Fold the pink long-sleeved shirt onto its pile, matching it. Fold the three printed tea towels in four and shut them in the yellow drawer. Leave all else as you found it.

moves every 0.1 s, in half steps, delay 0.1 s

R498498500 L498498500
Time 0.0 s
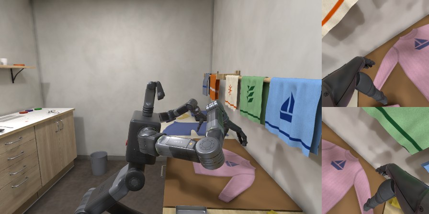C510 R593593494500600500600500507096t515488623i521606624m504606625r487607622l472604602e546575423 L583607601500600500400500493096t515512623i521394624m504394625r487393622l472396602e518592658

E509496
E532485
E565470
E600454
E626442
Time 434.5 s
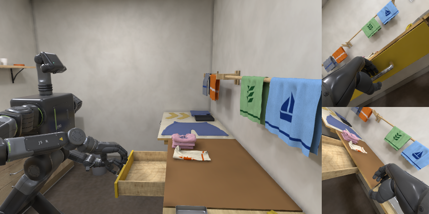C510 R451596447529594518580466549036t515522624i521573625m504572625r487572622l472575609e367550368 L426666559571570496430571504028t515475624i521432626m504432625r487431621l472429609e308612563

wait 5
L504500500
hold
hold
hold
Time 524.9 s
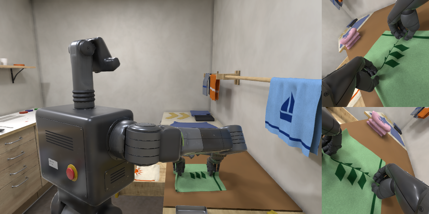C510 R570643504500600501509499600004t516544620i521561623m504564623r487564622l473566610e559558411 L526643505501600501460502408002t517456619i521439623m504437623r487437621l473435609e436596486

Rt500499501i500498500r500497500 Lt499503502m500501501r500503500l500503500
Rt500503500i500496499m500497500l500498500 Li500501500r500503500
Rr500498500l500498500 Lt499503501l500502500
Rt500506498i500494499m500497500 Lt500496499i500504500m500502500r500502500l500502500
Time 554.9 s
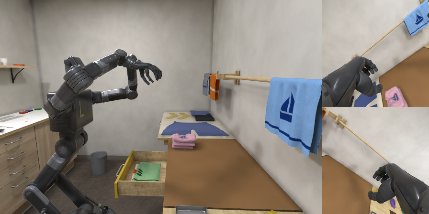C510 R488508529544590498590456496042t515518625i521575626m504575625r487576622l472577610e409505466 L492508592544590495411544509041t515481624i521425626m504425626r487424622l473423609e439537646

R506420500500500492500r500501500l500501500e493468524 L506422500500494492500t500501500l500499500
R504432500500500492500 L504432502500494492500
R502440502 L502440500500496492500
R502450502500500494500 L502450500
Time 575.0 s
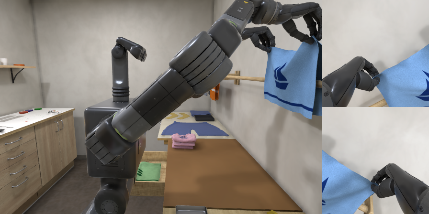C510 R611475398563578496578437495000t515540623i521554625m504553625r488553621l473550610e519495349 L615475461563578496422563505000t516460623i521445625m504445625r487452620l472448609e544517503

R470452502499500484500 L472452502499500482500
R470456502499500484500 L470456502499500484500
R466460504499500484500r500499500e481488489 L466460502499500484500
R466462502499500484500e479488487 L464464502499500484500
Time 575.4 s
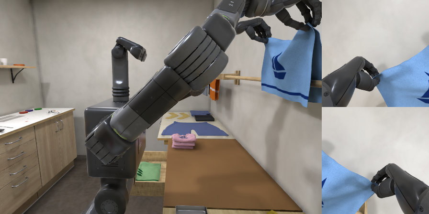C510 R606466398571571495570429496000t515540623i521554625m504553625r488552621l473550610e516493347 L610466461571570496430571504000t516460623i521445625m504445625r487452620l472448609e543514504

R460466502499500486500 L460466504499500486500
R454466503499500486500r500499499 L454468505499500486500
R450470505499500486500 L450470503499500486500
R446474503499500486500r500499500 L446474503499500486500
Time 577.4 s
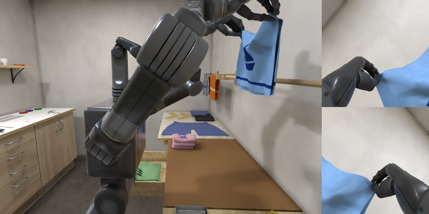C510 R580459400584553495553415497000t515540623i521554625m504553625r488547621l473550610e504490336 L584459463585553495447585503000t516460623i521445625m504445625r487452620l472448609e541516513

hold
hold
hold
hold
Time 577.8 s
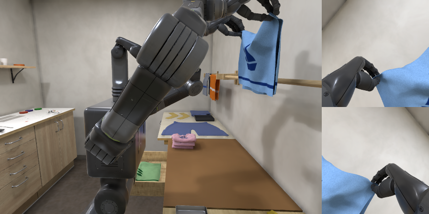C510 R580459400584553495553415497000t515540623i521554625m504553625r488547621l473550610e504490336 L584459463585553495447585503000t516460623i521445625m504445625r487452620l472448609e541516513

hold
hold
hold
B497501506
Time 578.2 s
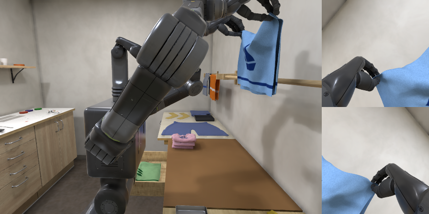C510 R580459400584553495553415497000t515540623i521554625m504553625r488547621l473550610e504490336 L584459463585553495447585503000t516460623i521445625m504445625r487452620l472448609e541516513

B489502519
B478503536
R486494507500500498500 B468504551
R482492506 B461505563
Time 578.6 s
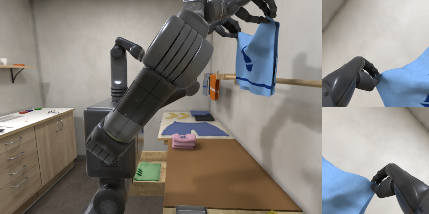C510 R580459406584554499554416499000t515540623i521554625m504553625r488547621l473550610e505490339 L580459469584554499446584501000t516460623i521445625m504445625r487452620l472448609e533516518

B457505570
B457505571
B458505569
B464504560
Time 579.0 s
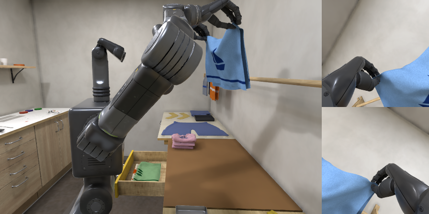C510 R563458432584553515552415510000t515540623i521554625m504553625r488547621l473550610e506490351 L551458494584553515448585490000t516460623i521445625m504445625r487452620l472448609e499516532

B472504547
B482503531
B492501514
hold
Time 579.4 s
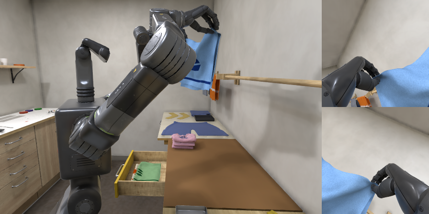C510 R550458448581553527550415517000t515540623i521554625m504553625r488547621l473550610e505490361 L529458508581553527450585483000t516460623i521445625m504445625r487452620l472448609e473516539

L513502500
hold
hold
hold
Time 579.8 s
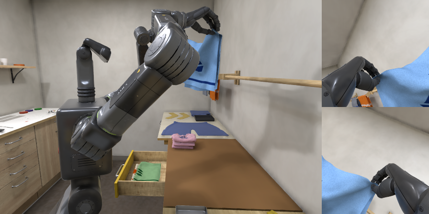C510 R552459449580553527551415517000t515540623i521554625m504553625r488547621l473550610e505491361 L532459509580553527449585483000t516460623i521445625m504445625r487452620l472448609e472516539

hold
hold
hold
L503500499
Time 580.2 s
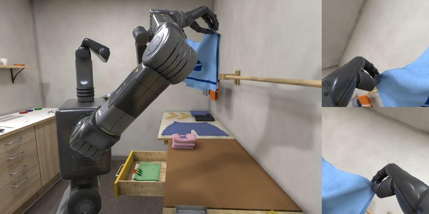C510 R550458449580553527550415517000t515540623i521554625m504553625r488547621l473550610e505490361 L530459509580553527450585483000t516460623i521445625m504445625r487452620l472448609e472516539

R500500500 E500506
E500527
E500559
E500590
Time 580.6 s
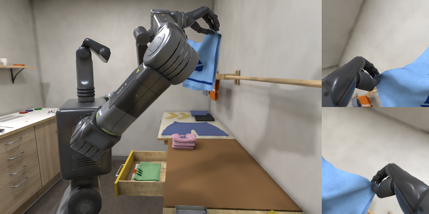C510 R551459449580553527550415517000t515540623i521554625m504553625r488547621l473550610e505491361 L531459509580553528450585483000t516460623i521445625m504445625r487452620l472448609e472516539

E500608
E500606
E500584
hold
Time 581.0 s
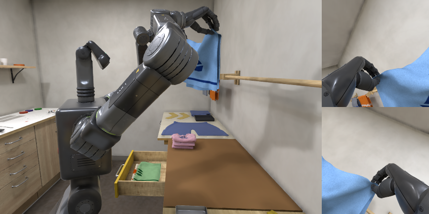C510 R551459449580553527550415517000t515540623i521554625m504553625r488547621l473550610e505491361 L531459509580553527450585483000t516460623i521445625m504445625r487452620l472448609e472516539

hold
hold
hold
hold
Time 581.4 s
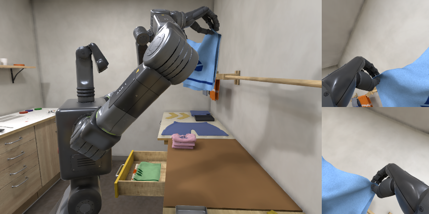C510 R551459449580553527550415517000t515540623i521554625m504553625r488547621l473550610e505491361 L531459509580553527450585483000t516460623i521445625m504445625r487452620l472448609e472516539

hold
hold
hold
hold
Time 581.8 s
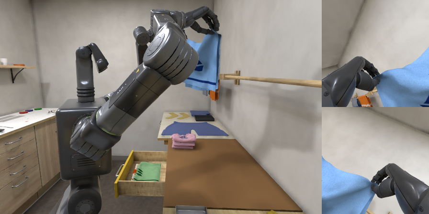C510 R551459449580553527550415517000t515540623i521554625m504553625r488547621l473550610e505491361 L531459509580553527450585483000t516460623i521445625m504445625r487452620l472448609e472516539

hold
hold
hold
hold
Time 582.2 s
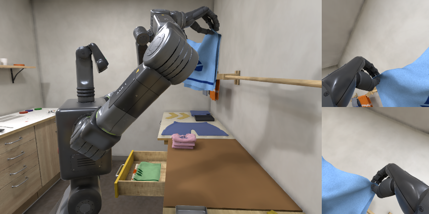C510 R551459449580553527550415517000t515540623i521554625m504553625r488547621l473550610e505491361 L531459509580553527450585483000t516460623i521445625m504445625r487452620l472448609e472516539

R504508501499500502500 L505508504499502502500
R509520503499500504500 L513522506499502504500
R518536504498502506500 L524536510498502506500
R521544505497502508500 L532544511497504508500
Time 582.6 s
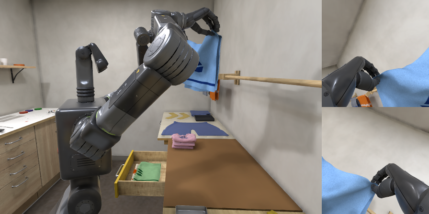C510 R552461449580554527551416517000t515540623i521554625m504553625r488547621l473550610e506491361 L532461509580554527449584483000t516460623i521445625m504445625r487452620l472448609e472517539

R527554507497502509500 L540552514497504508500
R531562508497502509500 L545562516499506510500
R535570510496504511500e517520499 L549570519498506512500
R537576510496504511500e518522502 L552576520498506512500
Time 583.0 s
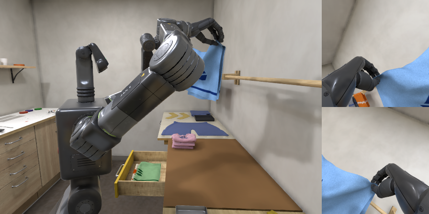C510 R557471450577559525556419518000t515540623i521554625m504553625r488547621l473550610e509495361 L539471512577559524444581483000t516460623i521445625m504445625r487452620l472448609e474525541

R537580510495502513500e520524503 L554580521495506513500
R537580510495502513500e524528504 L554580521495508513500
R537580510495502513500e521526507 L552580520495508513500
R536580512498504512500e522526510 L550580519496506511500
